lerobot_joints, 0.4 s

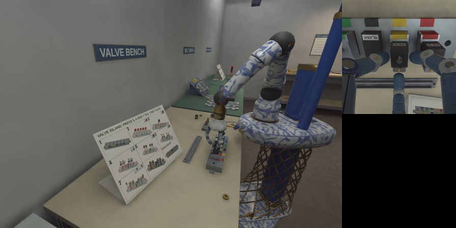R joints -54 37 -41 121 41 37 -45, 424 137 92, 0 0 -100, 87 49 0, 34, tips 0 -25 147, 22 13 146, -22 12 146. Torso joints 594. Base. Camera 758 841 565, -12 -92 -38, -99 12 1
{"j1.pos": -54.2, "j2.pos": 37.0, "j3.pos": -40.6, "j4.pos": 120.9, "j5.pos": 41.1, "j6.pos": 36.9, "j7.pos": -44.7, "grip.pos": 24, "thumb_x.pos": 0.0, "thumb_y.pos": -24.7, "thumb_z.pos": 146.7, "index_x.pos": 22.3, "index_y.pos": 13.0, "index_z.pos": 146.2, "middle_x.pos": -21.5, "middle_y.pos": 12.1, "middle_z.pos": 146.4, "t1.pos": 593.8, "forward.pos": 0.0, "left.pos": 0.0, "turn_left.pos": 0.0}

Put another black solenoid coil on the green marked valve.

{"j1.pos": -57.5, "j2.pos": 30.1, "j3.pos": -50.0, "j4.pos": 122.9, "j5.pos": 35.1, "j6.pos": 42.3, "j7.pos": -42.0, "grip.pos": 25, "thumb_x.pos": 0.0, "thumb_y.pos": -25.7, "thumb_z.pos": 146.7, "index_x.pos": 21.6, "index_y.pos": 13.2, "index_z.pos": 146.3, "middle_x.pos": -22.5, "middle_y.pos": 13.1, "middle_z.pos": 146.4, "t1.pos": 594.8, "forward.pos": 0.0, "left.pos": -0.1, "turn_left.pos": 0.0}
